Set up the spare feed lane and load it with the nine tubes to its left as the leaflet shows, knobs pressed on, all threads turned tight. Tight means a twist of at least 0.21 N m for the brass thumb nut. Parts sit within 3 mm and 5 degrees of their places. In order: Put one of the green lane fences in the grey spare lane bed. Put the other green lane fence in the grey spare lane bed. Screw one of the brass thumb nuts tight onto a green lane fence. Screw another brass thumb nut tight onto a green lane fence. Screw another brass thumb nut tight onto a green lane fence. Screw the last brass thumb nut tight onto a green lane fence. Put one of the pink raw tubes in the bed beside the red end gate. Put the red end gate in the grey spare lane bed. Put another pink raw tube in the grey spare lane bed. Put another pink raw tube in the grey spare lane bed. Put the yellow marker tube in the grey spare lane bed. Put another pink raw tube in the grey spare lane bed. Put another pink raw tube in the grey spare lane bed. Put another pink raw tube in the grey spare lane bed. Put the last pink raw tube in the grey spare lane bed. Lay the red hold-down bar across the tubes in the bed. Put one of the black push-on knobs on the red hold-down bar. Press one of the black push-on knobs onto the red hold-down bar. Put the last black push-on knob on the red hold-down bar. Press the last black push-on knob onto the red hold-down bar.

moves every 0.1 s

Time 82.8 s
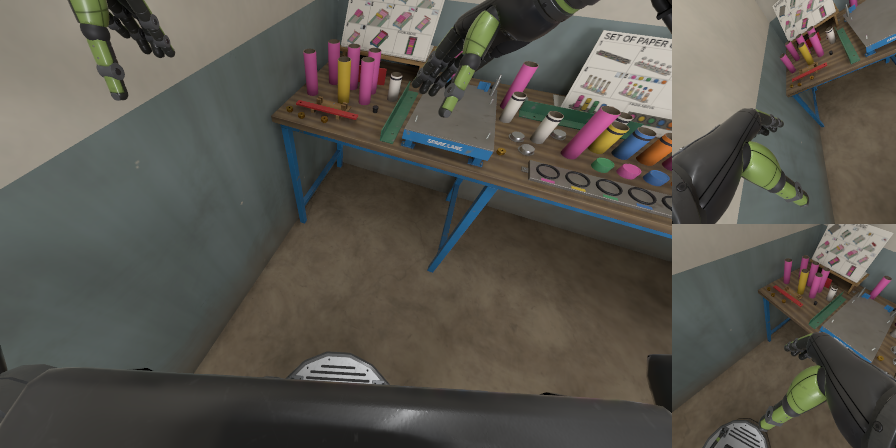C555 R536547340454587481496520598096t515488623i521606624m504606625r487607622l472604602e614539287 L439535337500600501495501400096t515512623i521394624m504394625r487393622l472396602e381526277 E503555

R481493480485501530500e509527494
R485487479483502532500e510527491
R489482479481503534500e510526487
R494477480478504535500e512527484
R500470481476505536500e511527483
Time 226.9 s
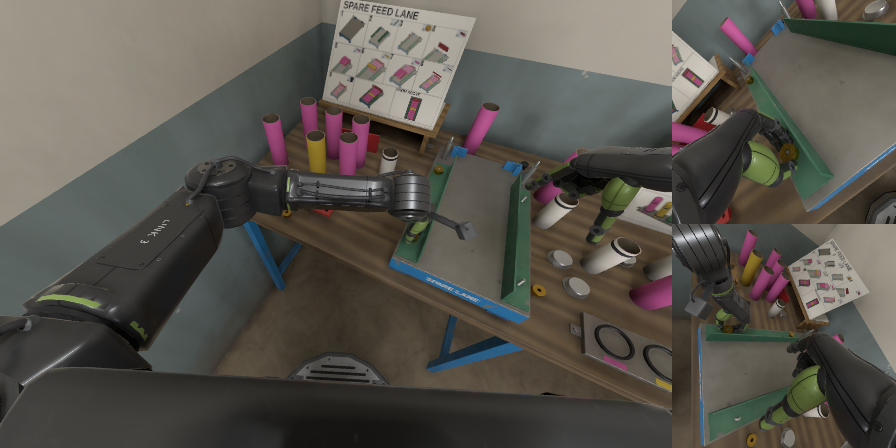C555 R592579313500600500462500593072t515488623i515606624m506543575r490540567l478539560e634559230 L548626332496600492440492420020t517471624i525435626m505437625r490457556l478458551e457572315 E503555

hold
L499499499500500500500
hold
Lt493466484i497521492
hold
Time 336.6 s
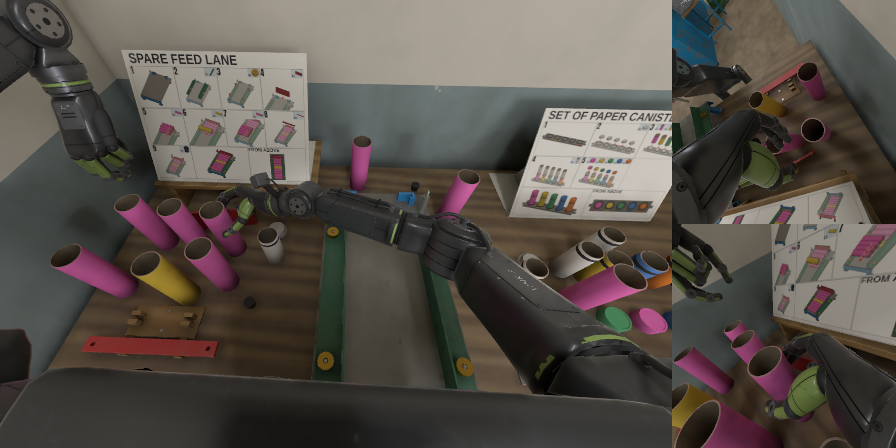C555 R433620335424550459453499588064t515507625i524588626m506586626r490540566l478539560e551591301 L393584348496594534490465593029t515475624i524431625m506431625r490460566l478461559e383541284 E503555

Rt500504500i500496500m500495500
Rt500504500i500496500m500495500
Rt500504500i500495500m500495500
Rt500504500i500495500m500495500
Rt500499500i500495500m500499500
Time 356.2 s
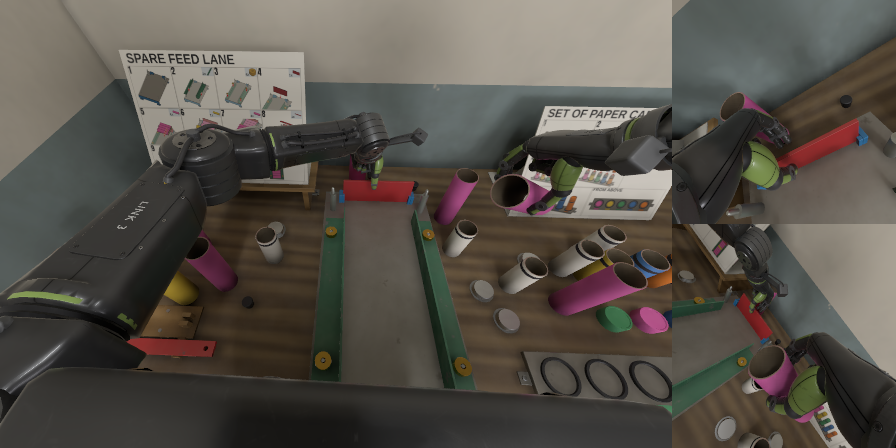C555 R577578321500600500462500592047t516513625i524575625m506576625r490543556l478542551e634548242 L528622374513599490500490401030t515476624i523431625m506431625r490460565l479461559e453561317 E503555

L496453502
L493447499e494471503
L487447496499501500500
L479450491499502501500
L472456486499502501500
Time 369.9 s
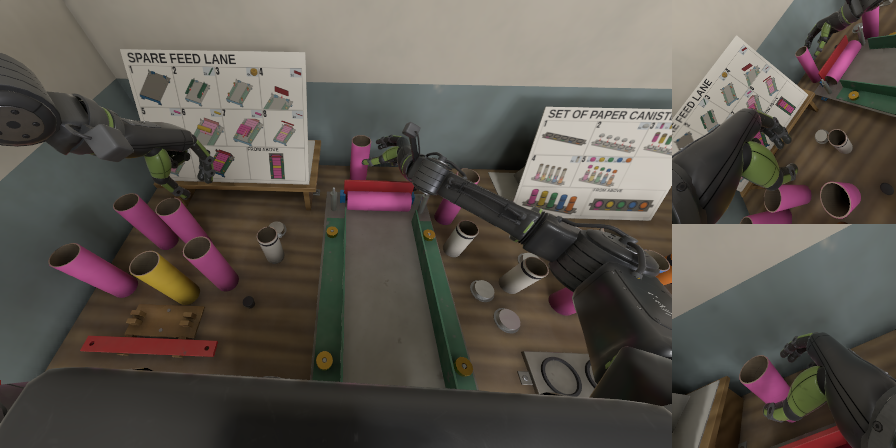C555 R527614391426550545552500585073t515502624i524590625m506591625r490540566l479539559e600585290 L439578328500600500454500411030t515476624i523431625m506431625r490460566l479461560e370547259 E503555

R484511509t500505500i500494500m500495500
R485510509t500505500i500494500m500495500e481504510
R487508508t500505500i500494500m500495500
R489506506t500504500i500495500m500495500
R494504503t500504500i500495500m500495500
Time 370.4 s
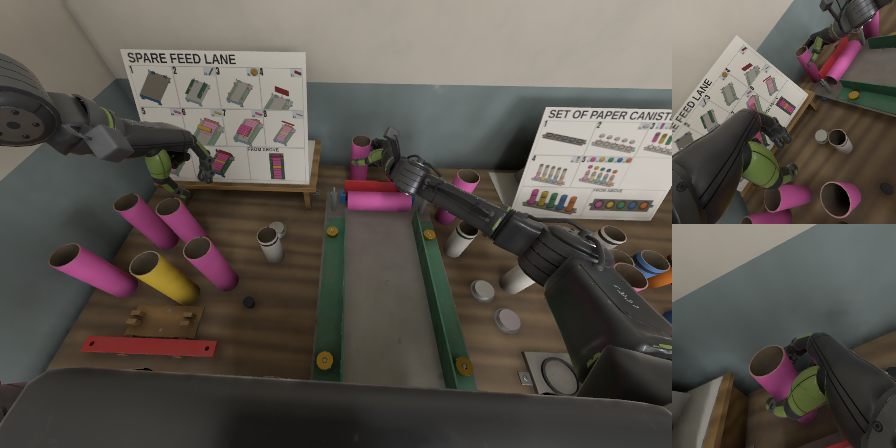C555 R518620396426550545552500585056t515510624i524580625m506582625r490540566l479539559e591588295 L439579328500600500454500411030t515476624i523431625m506431625r490460566l479461560e370547258 E503555

Rt500504500i500495500m500495500
Rt500504500i500495500m500495500
Rt499500500i500499500m500495500
R501499499t500501500m500499500
Rt500509499i499497499m500498499r500500499l500500499
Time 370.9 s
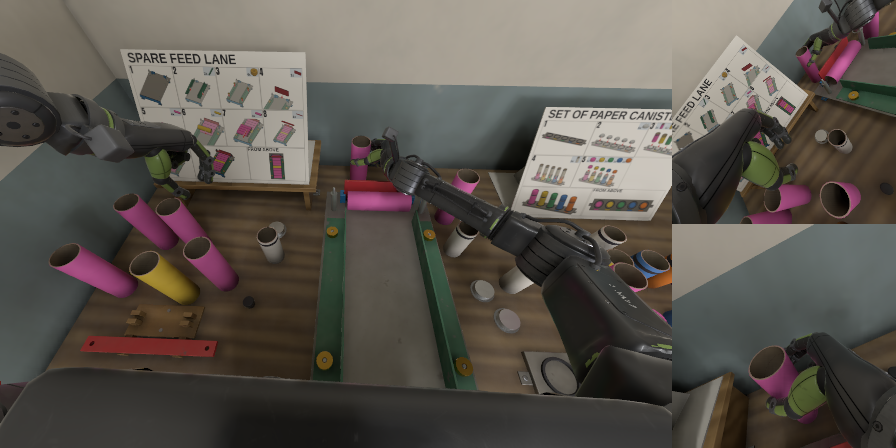C555 R518620396426550545552500585051t515511624i524577625m506578625r490540566l479539559e590588295 L439578328500600500454500411030t515476624i523431625m506431625r490460566l479461560e370547259 E503555

Rt501516498i499494499m500495498r500500497l500500497
Rt501518498i499492499m500492498
R501496499r500500497l501500497
R501484499500499499500t501517498i499490499m500490498r500500497
R501471500500499496500r500500497l501501498
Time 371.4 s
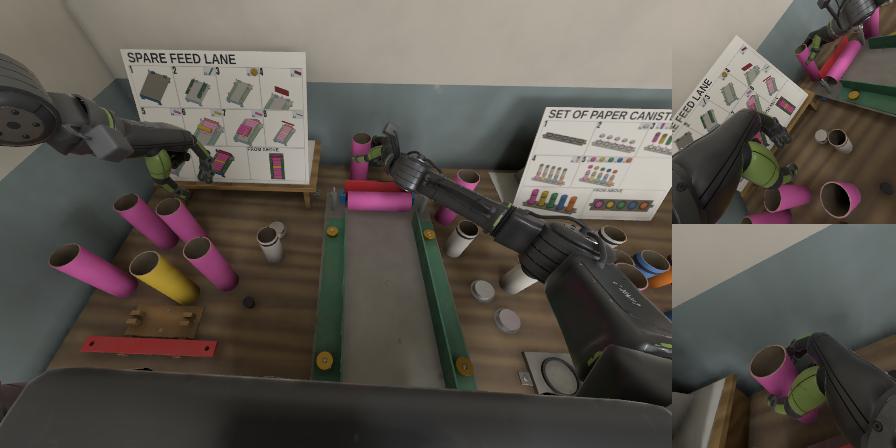C555 R518618396426551545552500585047t515514624i523576625m507577625r490540562l479539556e591587295 L439579328500600500454500411030t515476624i523431625m506431625r490460566l479461560e370547258 E503555

R502463502498497491500r500500497l500500498e507464515
R503463505496494486500e505453518
R505468507496493483500t501518497m499492498r500501497l500500498e500454517
R505476506496493482500e495461514
R504482504497493482500e493466511
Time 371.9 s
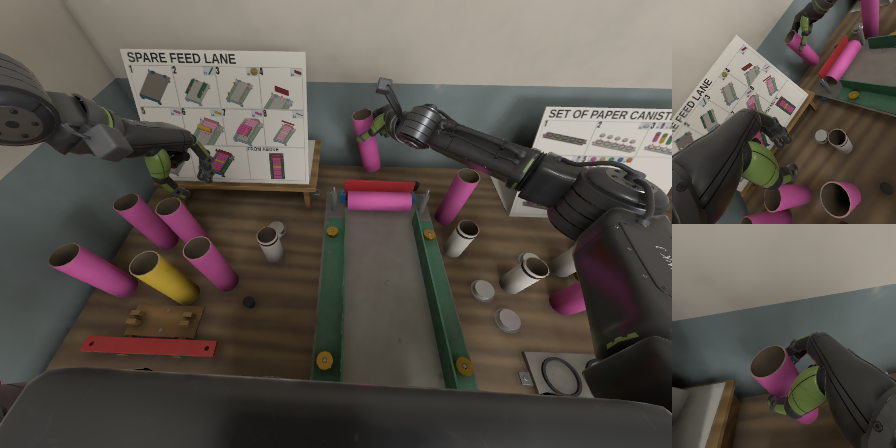C555 R520601399440573534541491591047t515514624i523575625m506577625r490541557l479540552e592566303 L439578328500600500454500411030t515476624i523431625m506431625r490460566l479461560e370547258 E503555

R503485503497493483500r499501499l500501499
R503488499496493483500
R502489495496494483500
R500491490496495482500r500501499l500501499
R499492485497495482500
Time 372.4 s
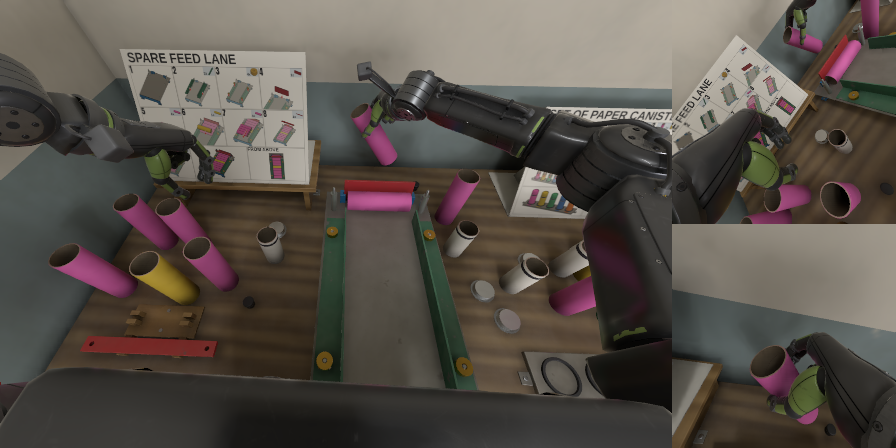C555 R522597397464591523526487596047t515514624i523575625m506577625r490542556l478541551e588553307 L439578327500600500454500411030t515476624i523431625m506431625r490460566l479461560e370547258 E503555

R499493479497497481500
R498494475497498481500e492481503
R497495472497499481500e492481502
R498497470498500481500e491483502
R498499470498500481500e488486503
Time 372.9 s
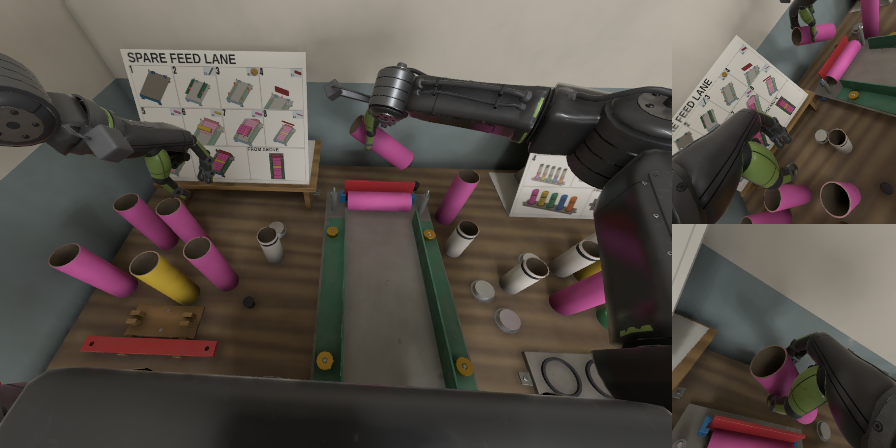C555 R522595383498598518518483597047t515514624i523575625m506577625r490542556l478542551e585543308 L439578328500600500454500411030t515476624i523431625m506431625r490460566l479461560e370547258 E503555

R498500470498500481500e485488504
R499502469498501481500e484489504
R499506468498501482500e483491504
R499510467497500482500e479494505
R499514466497499481500
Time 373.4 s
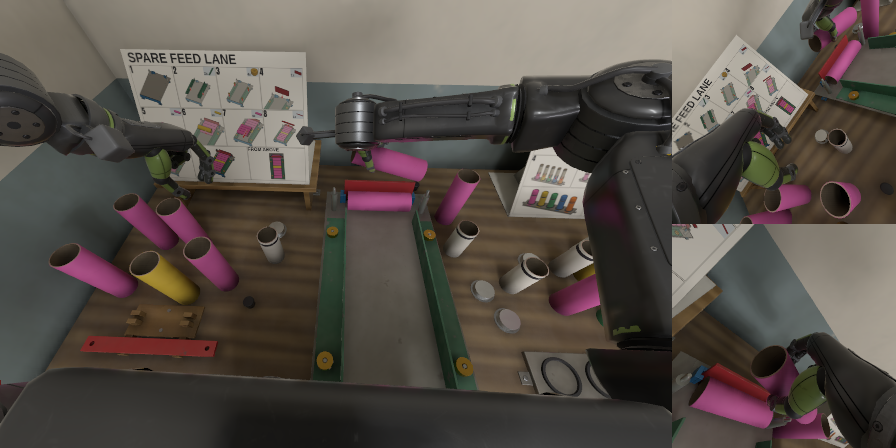C555 R522598367529595515513481597047t515514624i523575625m506577625r490542556l478542551e577538310 L439579328500600500454500411030t515476624i523431625m506431625r490460566l479461560e370547259 E503555

R498517466497499481500
R498520467496499482500
R499519471496499485500
R500516478498499489500
R501509488499499495500
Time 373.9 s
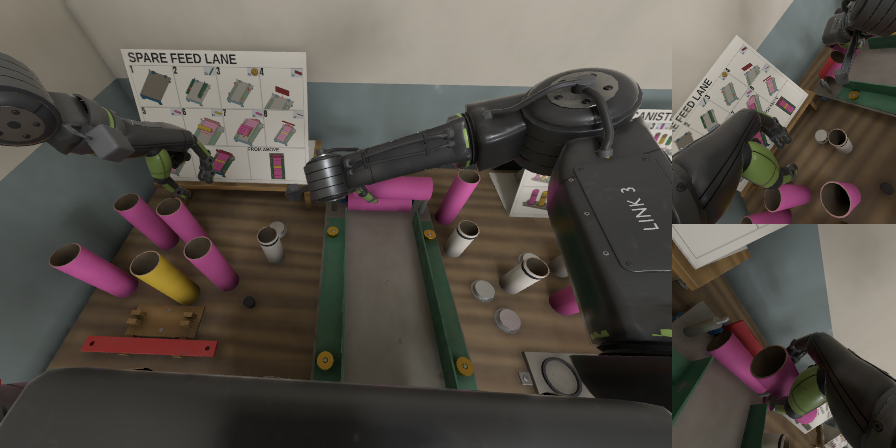C555 R523607352555583512505483598047t515514624i523575625m506577625r490542556l478542551e566541312 L439579328500600500454500411030t515476624i523431625m506431625r490460566l479461560e371547259 E503555

hold
hold
Rt500518498i500491499r500501500
B499500500
B491500500
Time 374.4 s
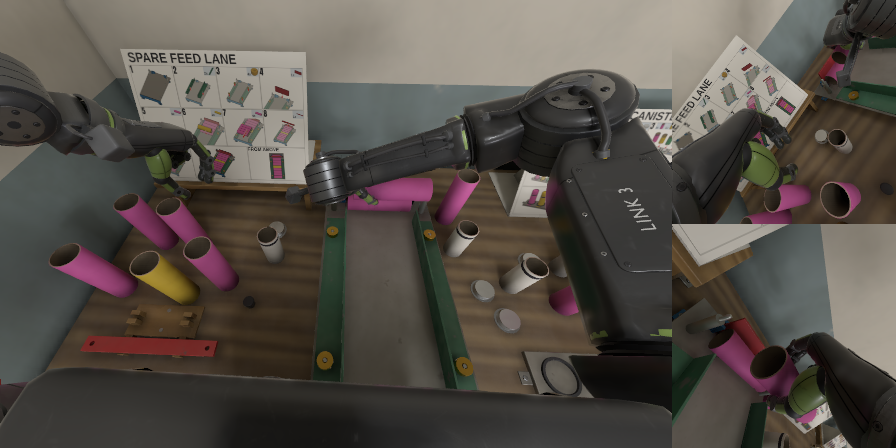C555 R523608351556582511504484599047t515514625i524575625m506577625r490543556l478542551e566541312 L439579328500600500454500411030t515476624i523431625m506431625r490460566l479461560e370547259 E503555

R500499498500500499500 B478500501
B463501502
B451501503
B445501503
B446501503
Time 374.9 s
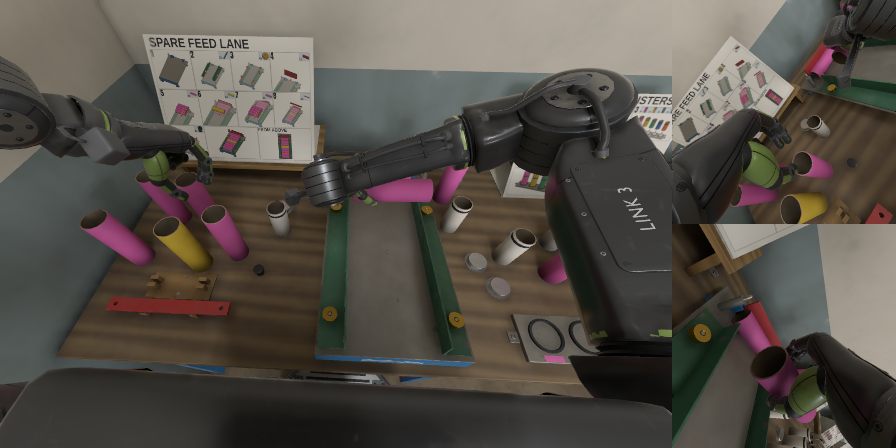C554 R522607350557582512504483598047t515514625i524575625m506577625r490543556l478542551e566541316 L439578327500600500454500411030t515476624i523431625m506431625r490460566l479461560e371547261 E503555

B451501502
B462501501
B477501501
hold
hold
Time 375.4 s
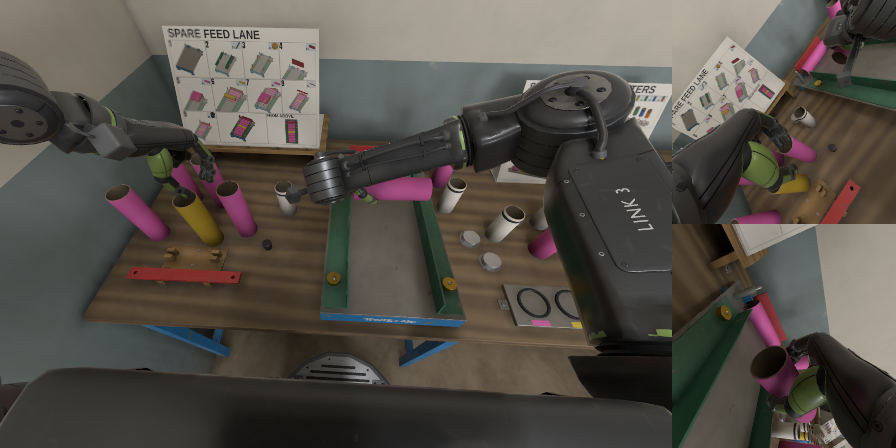C554 R523608352557582512504483598047t515514625i524575625m506577625r490543556l478542551e565541314 L439578329500600500454500411030t515476624i523431625m506431625r490460566l479461560e371547261 E503555

hold
hold
hold
hold
hold
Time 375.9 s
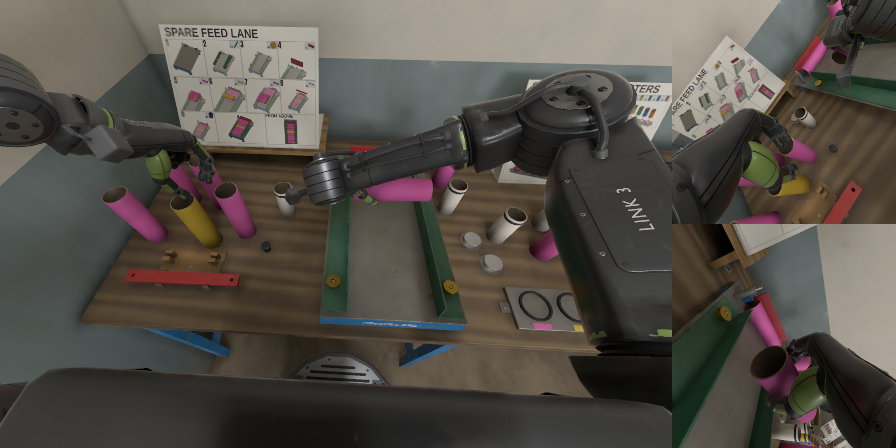C554 R523608351557582511504483599047t515514625i524575625m506577625r490543556l478542551e565541313 L439578327500600500454500411030t515476624i523431625m506431625r490460566l479461560e370547259 E503555

hold
hold
hold
R502497509
R503496521
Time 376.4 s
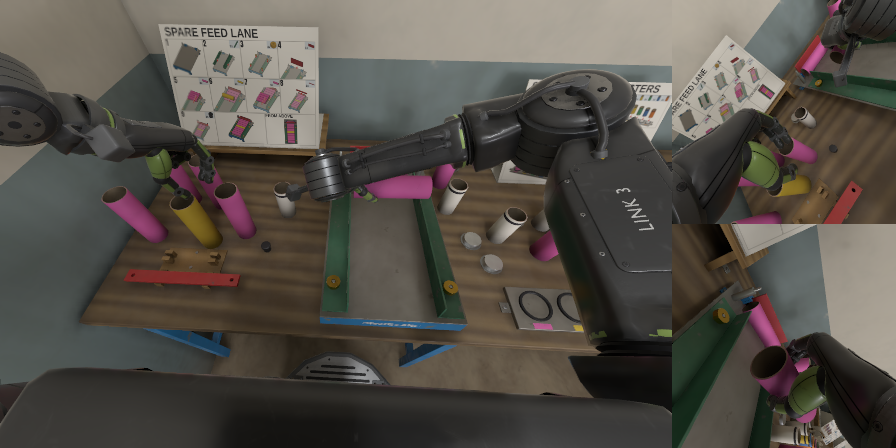C555 R523608353557582511504484599047t515514625i524575625m506577625r490543556l478542551e565541312 L439579328500600500454500411030t515476624i523431625m506431625r490460566l479461560e370547259 E503555

R504497532
R504498540
R503502544e487506502
R502507543e484510502
R501516538501499501500e482516502
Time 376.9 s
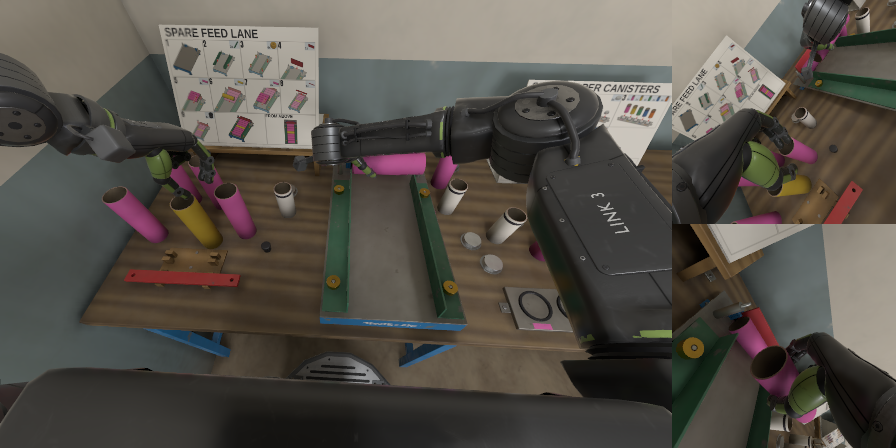C555 R524610377557582510505484599047t515514625i524575625m506577625r490543556l478542551e561544313 L439579328500600500454500411030t515476624i523431625m506431625r490460566l479461560e370547259 E503555

R501523530e484523502
R501524517e488522500
R501521505e493515499
R501512499
hold
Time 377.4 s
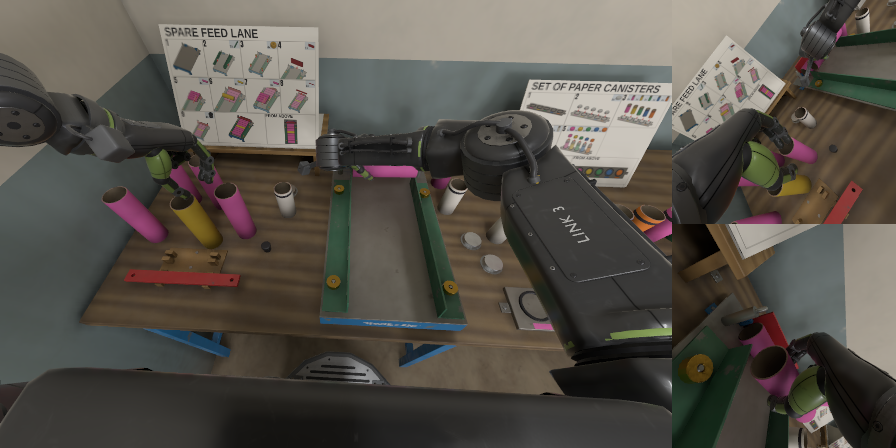C555 R524620383556582511504484599047t515514625i524575625m506577625r490543556l478542551e555553313 L439579327500600500454500411030t515476624i523431625m506431625r490460566l479461560e370547258 E503555

hold
hold
hold
R501499499503500500500
R501499499505501500500
R502499498506501500500
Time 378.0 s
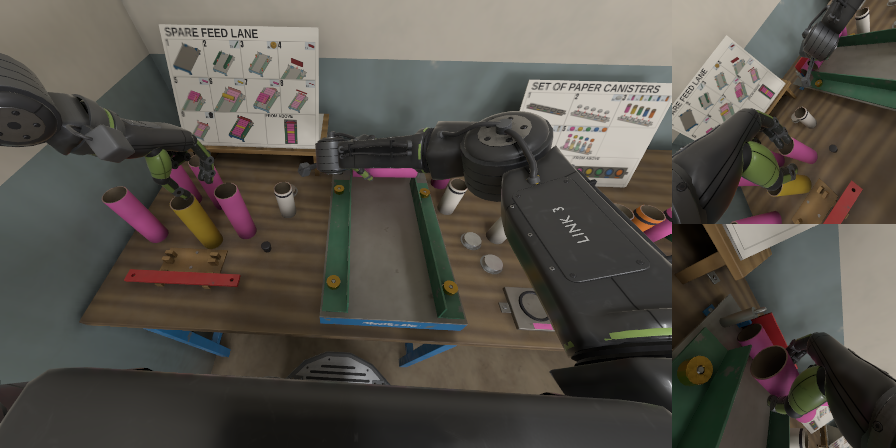C555 R524620383556582514505480598047t515514625i524575625m506577625r490543556l478542551e556553313 L439579328500600500454500411030t515476624i523431625m506431625r490460566l479461560e370547259 E503555

R502499498505501500500
R502501499503501500500t502518497m500492499
R500503499
R500505498
R501505498
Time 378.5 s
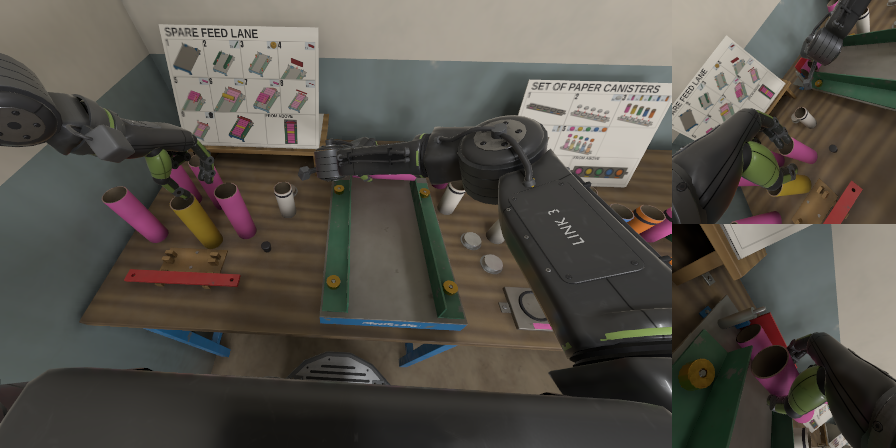C555 R524622383556581518506475597047t516514625i524575626m506577626r490543556l478542551e555555313 L439579328500600500454500411030t515476624i523431625m506431625r490460566l479461560e370547259 E503555

R502505498
R501504498
R501504498
R501504498
R501504498
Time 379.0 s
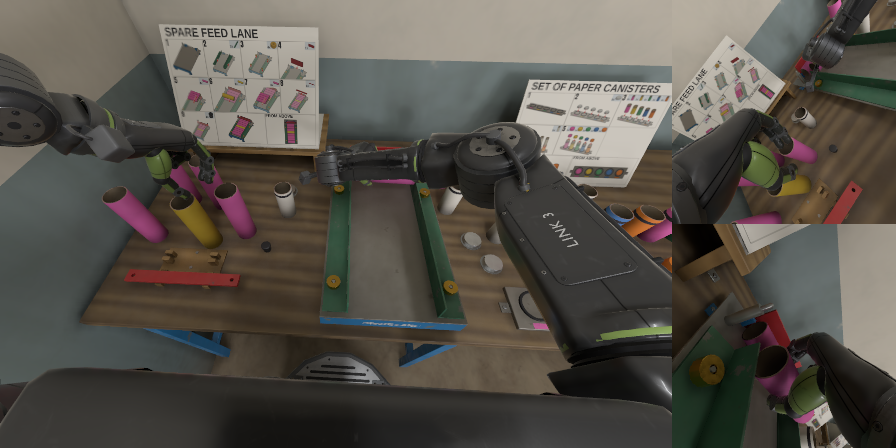C555 R524625383556581517506475597047t516514625i524575626m506577626r490543556l478542551e555557313 L439579328500600500454500411030t515476624i523431625m506431625r490460566l479461560e370547259 E503555

R501505499
R501505499
R501504498e500509499
R501504498
R501505498
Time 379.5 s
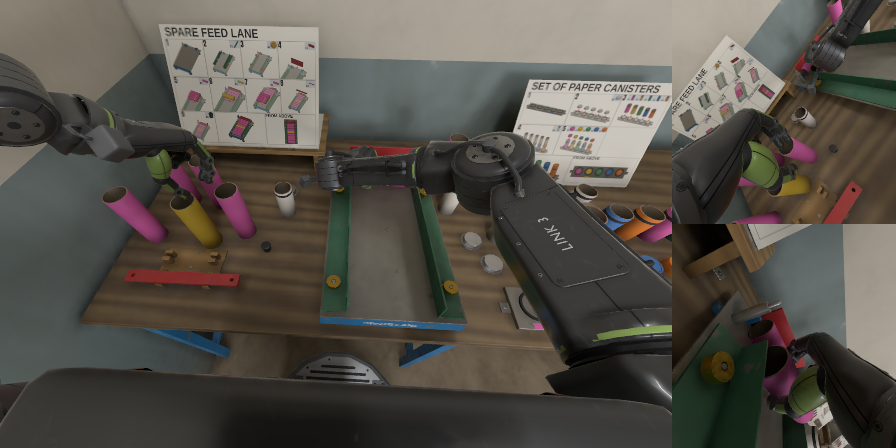C555 R524628383556581517506475597047t516514625i524575626m506577626r490543556l478542551e555560312 L439579328500600500454500411030t515476624i523431625m506431625r490460566l479461560e370547259 E503555

R501504498
R501504498
R501504499
R500505499
R500505498
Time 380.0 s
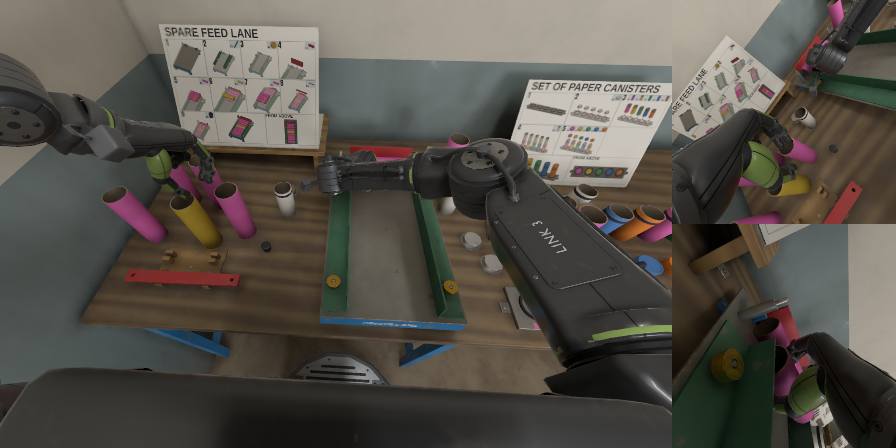C555 R524631382556581517506475597047t516514625i524575626m506577626r490543556l478542551e554562312 L439579328500600500454500411030t515476624i523431625m506431625r490460566l479461560e370547259 E503555

R501504498e501509498
R501503498t500518497i498491498m500492498
R502503498
hold
hold
